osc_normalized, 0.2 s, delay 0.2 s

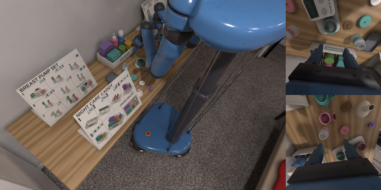R 426 -268 182, 0 0 -100, -100 0 0, 63. L 434 -58 168, 22 0 -98, 0 100 0, 62. Base. Camera -120 815 1131, 25 -49 -83, -81 -58 10

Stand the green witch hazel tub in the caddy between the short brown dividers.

[0.000, 0.000, 0.000, 0.000, 0.000, 0.000, -0.33, -0.055, -0.001, 0.003, 0.000, 0.000, 0.000, -0.32, 0.000, 0.000, 0.000]
